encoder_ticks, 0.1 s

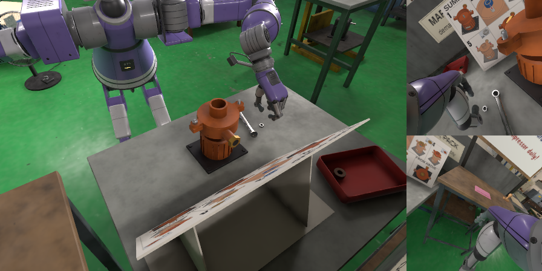R joints 30 83 47 112 87 -96 17, 420 -434 217, 0 0 -100, 100 0 0, 96, tips 15 -12 123, 21 106 124, 4 106 125, -13 107 122. L joints 134 86 -98 126 60 -68 57, 486 349 47, 0 0 -100, -98 -20 0, 12, tips 18 -28 107, 18 -67 108, 7 -43 74, -10 -40 66. Torso joints 290. Base. Camera 959 -34 550, -66 24 -71, 36 93 -2
2388,2993,2582,3324,3037,953,2242,96,15,-12,123,21,106,124,4,106,125,-13,107,122,3567,3030,935,3478,2735,1276,2698,12,18,-28,107,18,-67,108,7,-43,74,-10,-40,66,290,0,0,2048

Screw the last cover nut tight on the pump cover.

2388,2993,2582,3324,3037,953,2242,96,15,-12,123,21,106,124,4,106,125,-13,107,122,3542,3030,923,3481,2706,1302,2713,12,18,-28,107,18,-67,108,7,-43,74,-10,-41,66,290,0,0,2048
